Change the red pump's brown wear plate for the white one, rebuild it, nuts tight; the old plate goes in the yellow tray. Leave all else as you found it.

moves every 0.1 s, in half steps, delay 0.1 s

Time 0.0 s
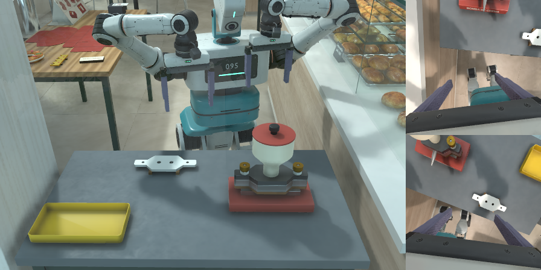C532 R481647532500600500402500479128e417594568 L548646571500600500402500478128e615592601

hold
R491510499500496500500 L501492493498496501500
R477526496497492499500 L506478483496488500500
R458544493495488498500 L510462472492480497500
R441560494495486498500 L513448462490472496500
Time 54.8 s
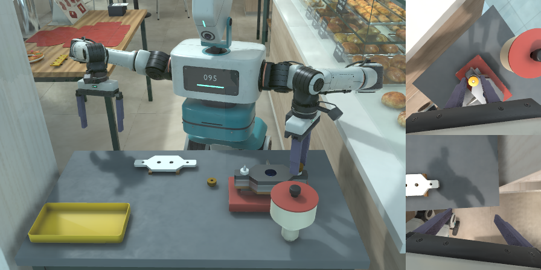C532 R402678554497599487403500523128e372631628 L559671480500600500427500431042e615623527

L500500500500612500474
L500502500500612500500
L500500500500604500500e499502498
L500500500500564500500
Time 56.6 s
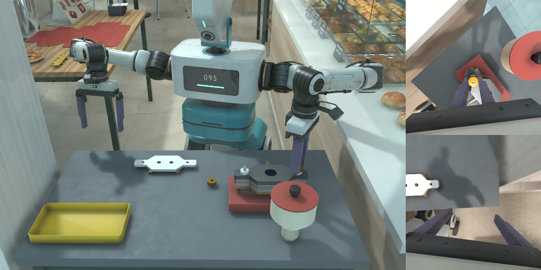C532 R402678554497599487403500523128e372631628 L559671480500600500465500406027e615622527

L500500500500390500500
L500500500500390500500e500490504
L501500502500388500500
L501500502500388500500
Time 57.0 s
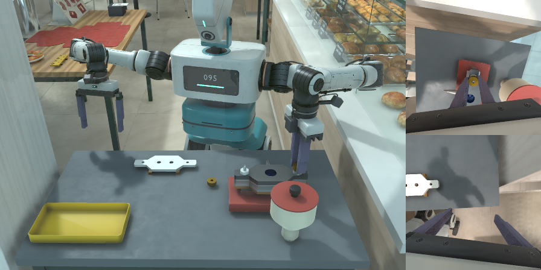C532 R402678554497599487403500523128e372631628 L559671480500600500537500407027e615620528

L501500502500390500500
L501500502500390500500e500490504
L501500502500388500500
L501500502500388500500
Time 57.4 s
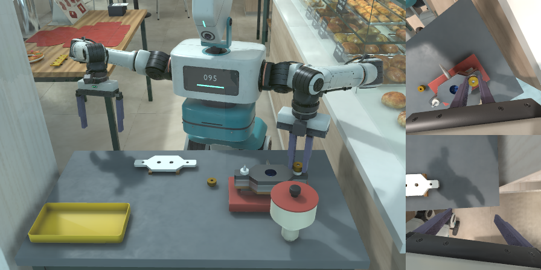C532 R402678554497599487403500523128e372631628 L559671480500600500593500464027e614619528

L501500502500388500500e500490504
L501500502500388500500
L501500502500390500500
L500500500500390500500e498490505
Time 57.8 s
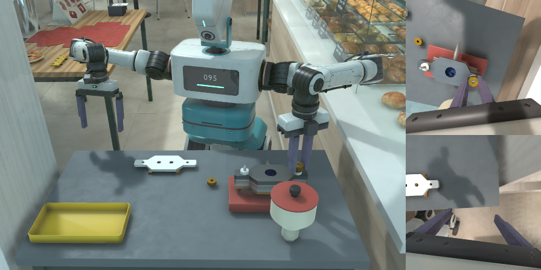C532 R402678554497599487403500523128e372631628 L559671480500600500584500555027e614616529

L500500500500388500515
L500500500500388500500
L500500500500404500500
L500500500500482500500e502494504
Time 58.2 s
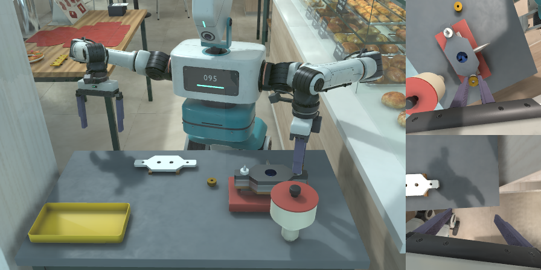C532 R402678554497599487403500523128e372631628 L559671480500600500526500597027e614615530

L500500500500564500500
L500500500500604500500
L500500500500612500500
L500500500500612500500e504510498
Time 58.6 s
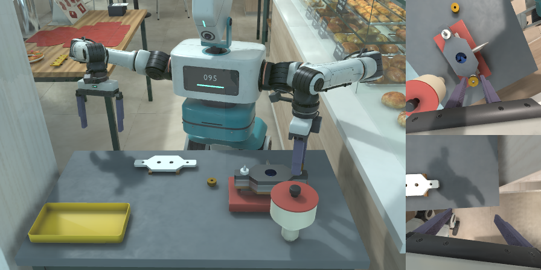C532 R402678554497599487403500523128e372631628 L559671480500600500549499587042e614615530

L501500502500612500500
L500500500500612500500
L500500500500610500500e501506497
L500500500500610500500
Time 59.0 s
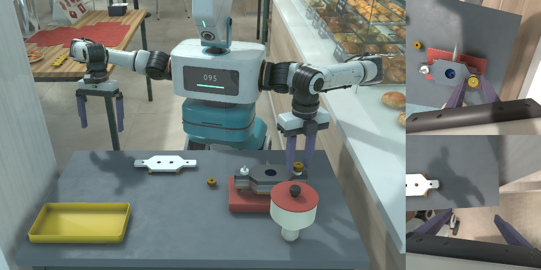C532 R402678554497599487403500523128e372631628 L559671481500600500598500521042e614618529

L500500500500612500500
L500500500501612502500e502506499
L500500500501612502500
L500500500500612500500
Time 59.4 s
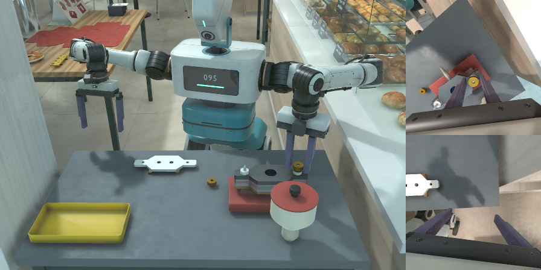C532 R402678554497599487403500523128e372631628 L559671480500600500581500442042e615619528

L500500500500610500500
L500500500500610500500e499504498
L500500500500612500500
L500500500500612500500
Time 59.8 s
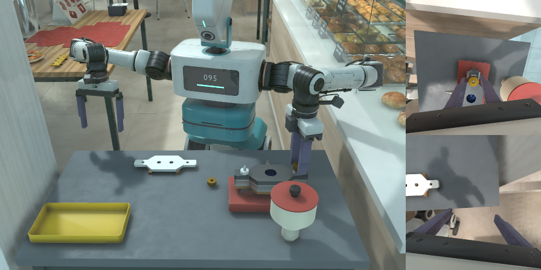C532 R402678554497599487403500523128e372631628 L559671481500600500512500401042e615621528

L500500500500610500500
L500500500500610500500e499502498
L500500500500612500500
L500500500500612500500
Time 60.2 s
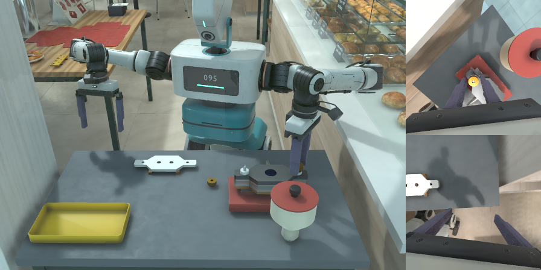C532 R402678554497599487403500523128e372631628 L559671481500600500434500425042e615622527

L500500500500612500474
L500500500500612500500e499502498
L500500500500604500500
L499500498500564500500
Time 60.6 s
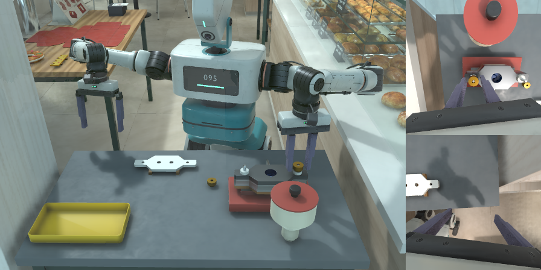C532 R402678554497599487403500523128e372631628 L559671481500600500400500509030e615624526

L500500500500522500500
hold
hold
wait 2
L500500500499454498500
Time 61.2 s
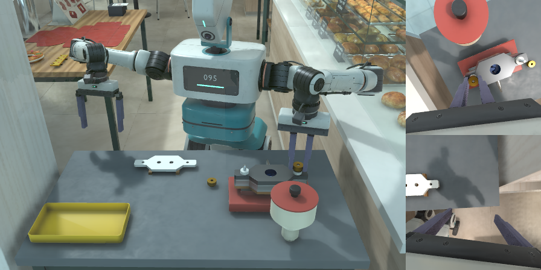C532 R402678554497599487403500523128e372631628 L559671481500600500404500527027e615624526

L500500500499408498500
L500500500500390500500e499490503
L500500500500388500500
L500500500500388500500
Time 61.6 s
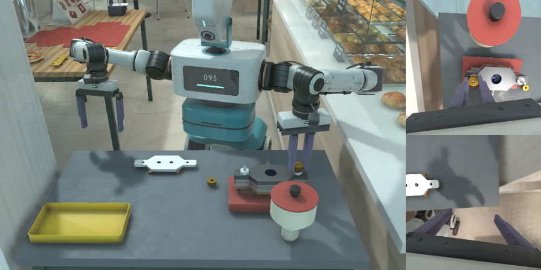C532 R402678554497599487403500523128e372631628 L559671481500600500404500474027e615623527

L500500500500390500500
L500500500500390500500e497486503
L502500499500388500500
L502500499500388500500
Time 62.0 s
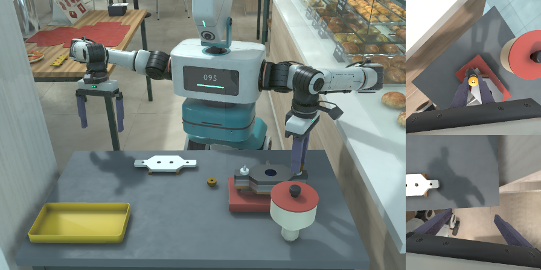C532 R402678554497599487403500523128e372631628 L559671480500600500455500411027e615622527

L502500499500388500500
L500500500500388500500
L501500502500388500500e500488504
L501500502500388500500
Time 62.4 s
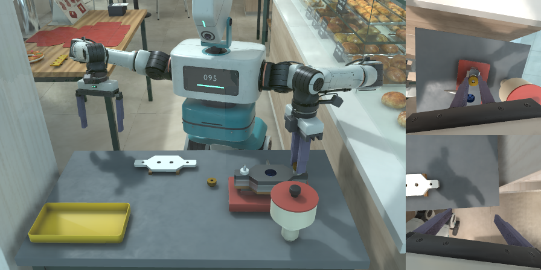C532 R402678554497599487403500523128e372631628 L559671480500600500536500407027e615621528

L501500502500388500500
L501500502500390500500
L501500502500390500500e500490506
L501500502500388500500
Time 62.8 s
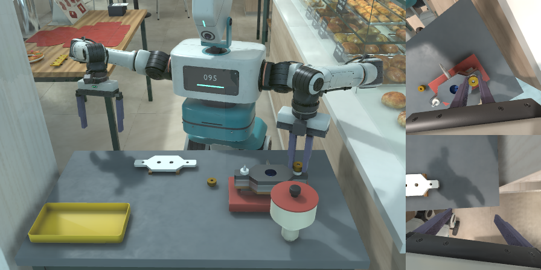C532 R402678554497599487403500523128e372631628 L559670480500600500593500464027e614619528

L501500502500388500500
L501500502500388500500e500490504
L501500502500388500500
L501500502500388500500
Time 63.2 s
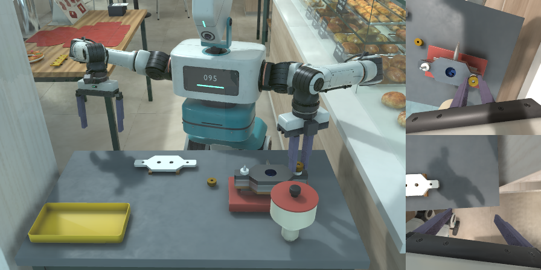C532 R402678554497599487403500523128e372631628 L559670480500600500589500546027e614617529

L499500503500390500515e500488506
L498500501500390500500
L498500501500404500500
L500500500500480500500
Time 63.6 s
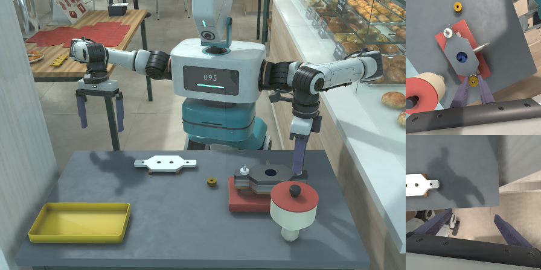C532 R402678554497599487403500523128e372631628 L559670480500600500526499596028e614614530

L500500500500564500500e503504501
L500500500500604500500
L500500500500612500500
L500500500500612500500
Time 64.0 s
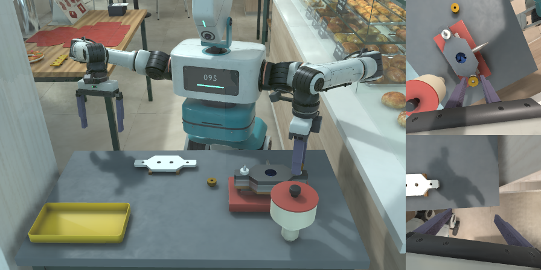C532 R402678554497599487403500523128e372631628 L559670481500600500549499587042e614615530

L500500500500612500500e502506499
L500500500500612500500
L500500500500610500500
L500500500501610502500
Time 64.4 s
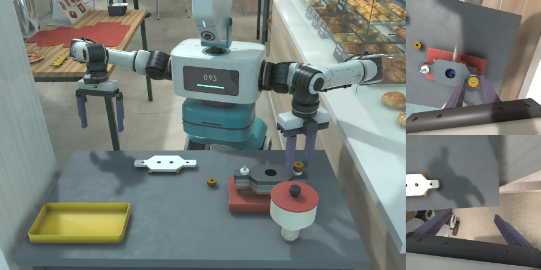C532 R402678554497599487403500523128e372631628 L559670481501600500598499521042e614617529

L500500500501612502500e502506499
L500500500500612500500
L500500500500612500500
L500500500500612500500
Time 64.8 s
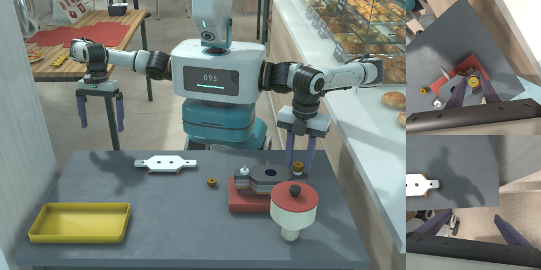C532 R402678554497599487403500523128e372631628 L559670481500600500581500442042e614619528

L500500500500610500500e502504499
L500500500500610500500
L500500500500612500500
L502502499500612500500
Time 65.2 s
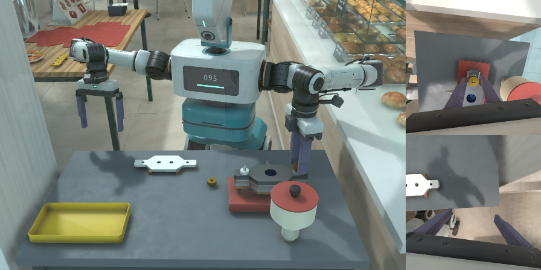C532 R402678554497599487403500523128e372631628 L559670481500600500511500401042e614621527

L500500500500612500500e502506499
L500500500500610500500
L498500501500610500500
L500500500502612499500e499502498
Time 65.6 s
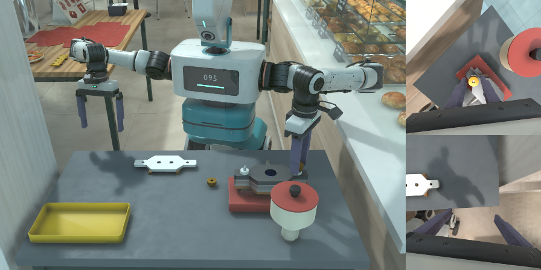C532 R402678554497599487403500523128e372631628 L559670480500600500427500432042e615623527

L500500500500612500474
L500500500500612500500
L500500500500604500500
L499500498500564500500
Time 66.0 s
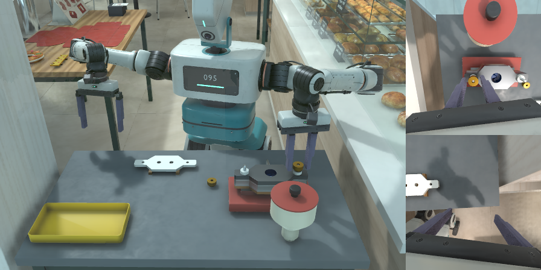C532 R402678554497599487403500523128e372631628 L559670481500600500400500499042e615624526

L500500500500522500500
hold
hold
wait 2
L500500500500454500500e499490503
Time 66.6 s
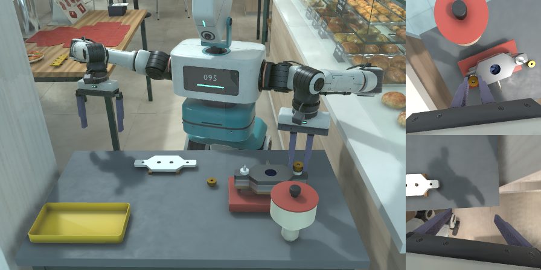C532 R402678554497599487403500523128e372631628 L559670480500600500404500527027e615625526

L500500500500408500500
L500500500500390500500
L500500500500390500500
L500500500500388500500e499490503
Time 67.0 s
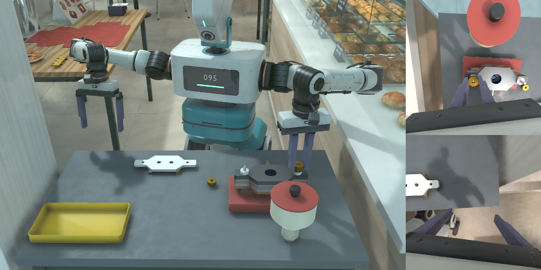C532 R402678554497599487403500523128e372631628 L559670480500600500404500474027e615624526

L500500500500388500500
L500500500500388500500
L500500500500388500500e500490504
L500500500500388500500
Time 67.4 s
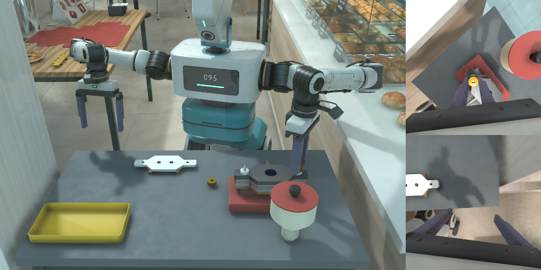C532 R402678554497599487403500523128e372631628 L559670480500600500455500411027e615622527

L500500500500390500500
L500500500500390500500
L500500500500388500500e500490504
L501500502500388500500
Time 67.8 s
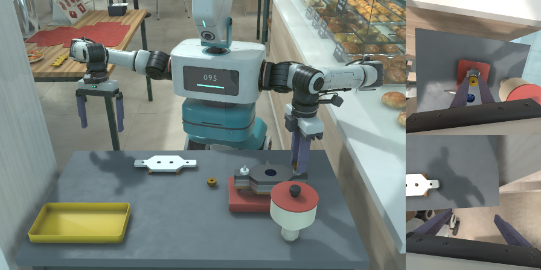C532 R402678554497599487403500523128e372631628 L559670480500600500545500411027e614620528

L501500502500388500500
L501500502500388500500e500490504
L500500500500388500500
L500500500500390500500
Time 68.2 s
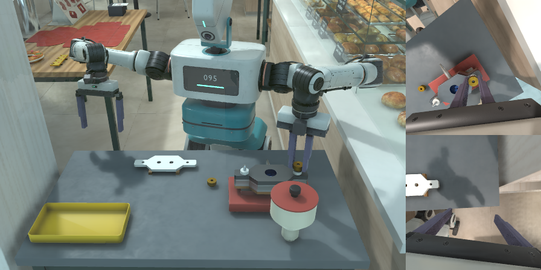C532 R402678554497599487403500523128e372631628 L559670480500600500597500474027e614618529

L500500500500390500500
L501500502500388500500e500488506
L501500502500388500500
L500500500500388500500
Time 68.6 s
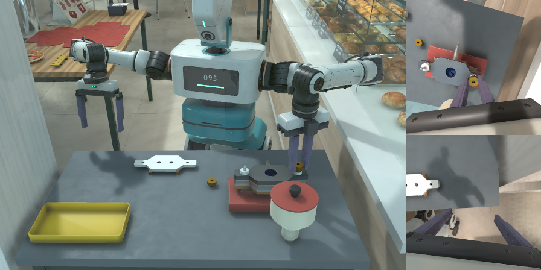C532 R402678554497599487403500523128e372631628 L559670480500600500589500545027e614617529

L500500500500388500515e498488505
L500500500500388500500
L500500500500404500500
L500500500500482500500
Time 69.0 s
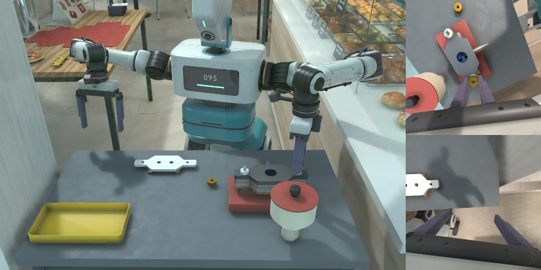C532 R402678554497599487403500523128e372631628 L559670480500600500526500597027e614614530

L500500500500566500500
L500500500500604500500e501506497
L500500500500610500500
L500500500500612500500
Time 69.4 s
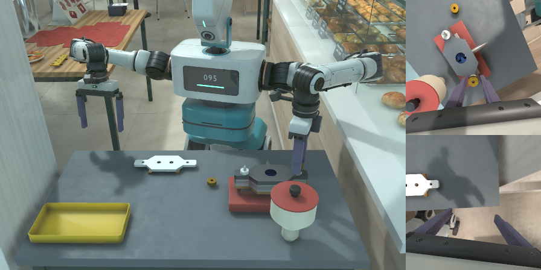C532 R402678554497599487403500523128e372631628 L559670480500600501550499587042e614615530

L500502500500612500500
L500500500500612500500e502506499
L500500500500612500500
L500498500500610500500
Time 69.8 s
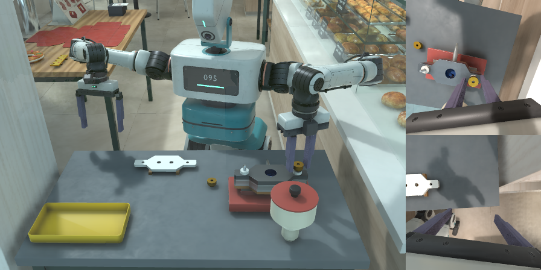C532 R402678554497599487403500523128e372631628 L559670480501600500598499521042e614617529

L500500500501610502500
L500500500501612502500e502506499
L500500500500612500500
L500500500500612500500
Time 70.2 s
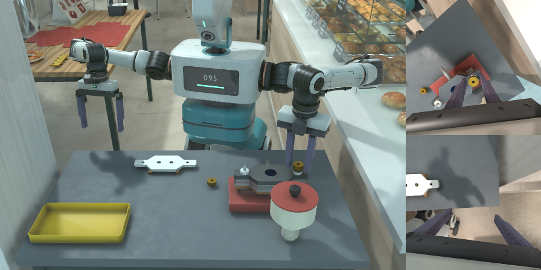C532 R402678554497599487403500523128e372631628 L559670480500600500581500441042e614619528

L500502500500612500500
L500500500500610500500e502504499
L500500500500610500500
L500500500500612500500
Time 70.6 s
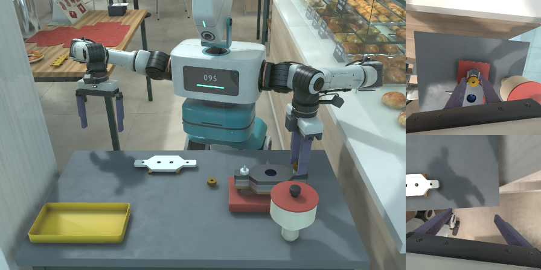C532 R402678554497599487403500523128e372631628 L559670481500600500511500401042e615621527

L500500500500612500500
L500500500500610500500e499502498
L500500500500610500500
L500500500500612500500
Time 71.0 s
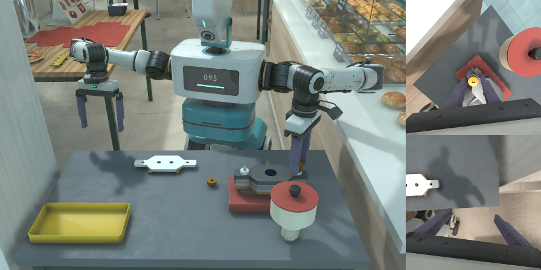C532 R402678554497599487403500523128e372631628 L559670480500600500434500425042e615622527

L500502500500612500474
L500500500500612500500e499504498
L500500500500604500500
L500498500499564498500
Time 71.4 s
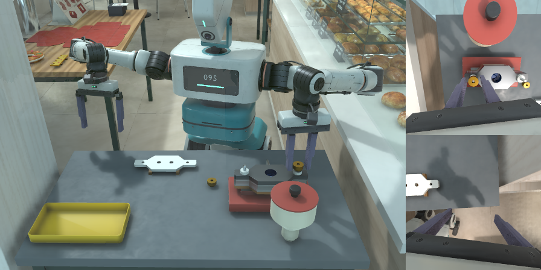C532 R402678554497599487403500523128e372631628 L559670481500600500400500499040e615624526

L500500500499522498500
L500500500500504500500
hold
hold
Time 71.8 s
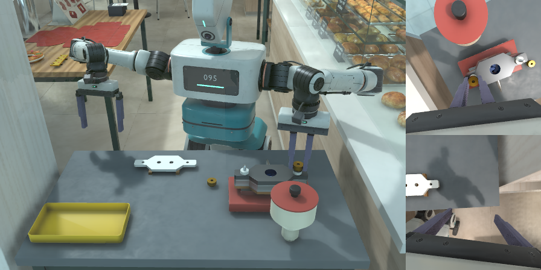C532 R402678554497599487403500523128e372631628 L559670480500600500404500528027e615624526

hold
L500500500500454500500
L500500500500406500500e499490503
L500500500500390500500
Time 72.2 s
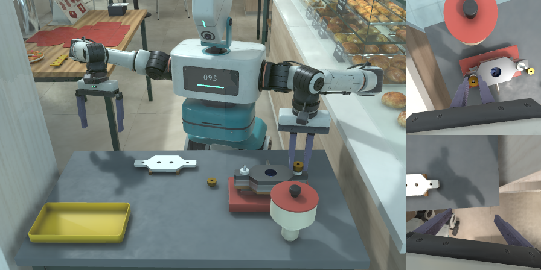C532 R402678554497599487403500523128e372631628 L559670480500600500400500505027e615624526

L500500500500390500500
L500500500500388500500
L500500500500388500500e500490504
L500500500500388500500
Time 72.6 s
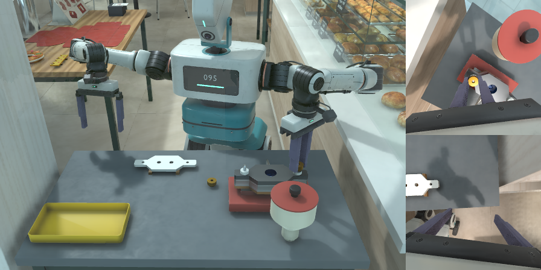C532 R402678554497599487403500523128e372631628 L559670480500600500429500429027e615623527

L500500500500388500500
L500500500500388500500
L500500500500388500500e500488504
L500500500500388500500
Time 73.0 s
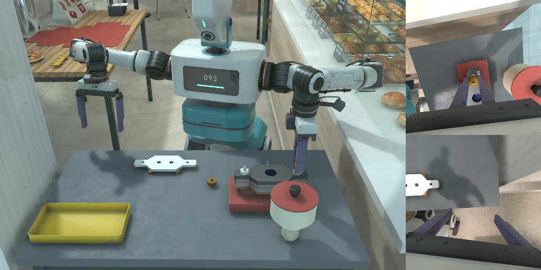C532 R402678554497599487403500523128e372631628 L559670480500600500516500401027e614621527

L501500502500390500500
L501500502500390500500
L501500502500388500500e500490504
L501500502500388500500
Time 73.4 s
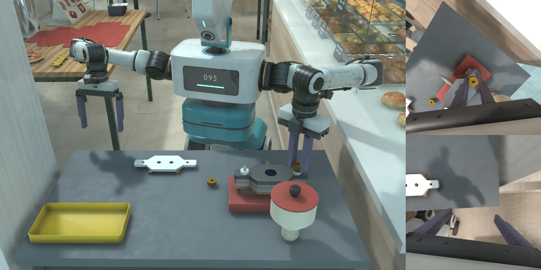C532 R402678554497599487403500523128e372631628 L559670480500600500584500445027e614619528

L501500502500388500500
L501500502500388500500e500490504
L501500502500388500500
L501500502500390500500
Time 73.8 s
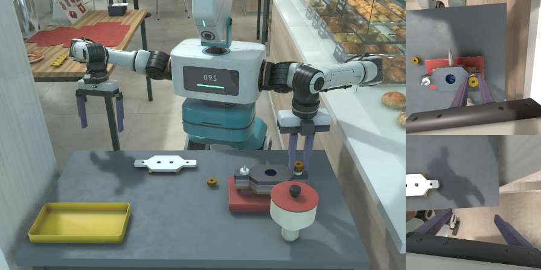C532 R402678554497599487403500523128e372631628 L559670480500600500599500516027e614618529

L501500502500390500500e498488505
L500500500500388500500
L500500500500388500515
L500500500500388500500
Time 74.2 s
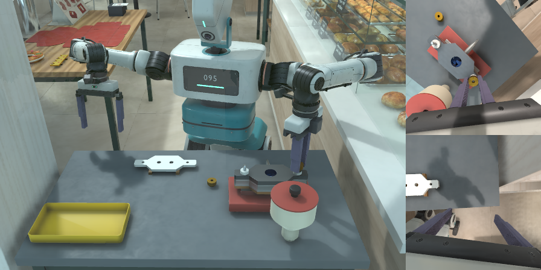C532 R402678554497599487403500523128e372631628 L559670480500600500555500584027e614615530

L500500500500404500500e498488505
L500500500500482500500
L498498501500564500500
L500500500500604500500
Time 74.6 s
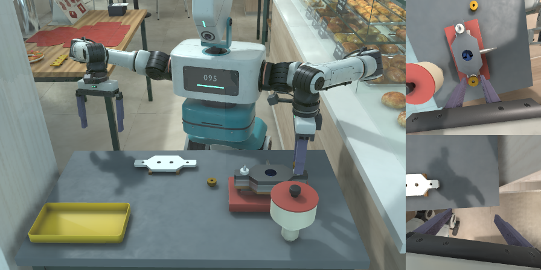C532 R402678554497599487403500523128e372631628 L559670480500600500522500598042e614614530

L500500500500612500500e503508497
L500500500500612500500
L500500500500612500500
L500500500500610500500
